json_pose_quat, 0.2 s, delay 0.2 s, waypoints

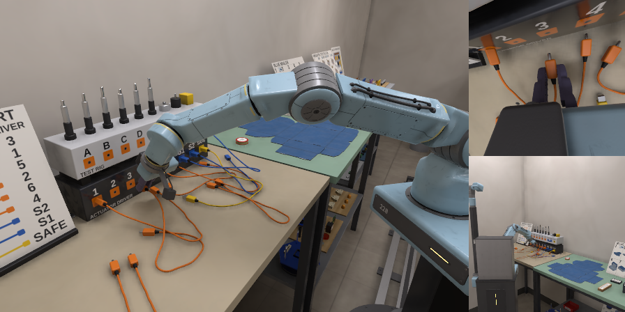R 816 -205 922, 43 -33 -84, -72 -69 -10, 15. Base. Camera 733 525 1325, -20 -89 -41, -98 22 1
{"arm": {"position": [0.816, -0.205, 0.922], "rotation": [0.067, 0.876, -0.390, 0.276], "gripper": 0.015}, "base": [0.000, 0.000, 0.000]}

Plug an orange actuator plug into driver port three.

{"arm": {"position": [0.824, -0.218, 0.916], "rotation": [0.066, 0.876, -0.390, 0.277], "gripper": 0.000}, "base": [-0.001, 0.000, 0.000]}
